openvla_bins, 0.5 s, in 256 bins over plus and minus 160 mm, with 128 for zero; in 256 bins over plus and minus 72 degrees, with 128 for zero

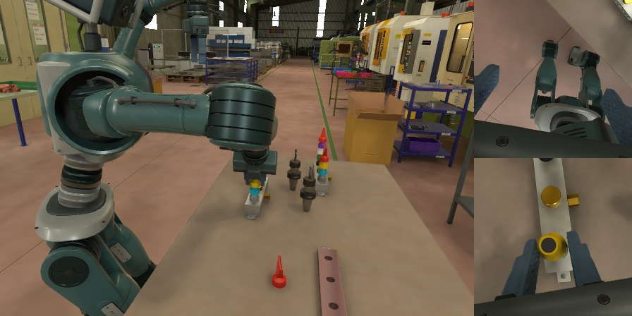R 52 64 887, 5 58 81, 99 7 -11, 31. L -123 -311 986, -2 94 34, 31 33 -89, 110. Base. Camera 457, 2 -94 -34

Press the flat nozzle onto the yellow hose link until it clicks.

129 111 112 124 128 128 114 128 128 128 128 128 128 255 128 128 128
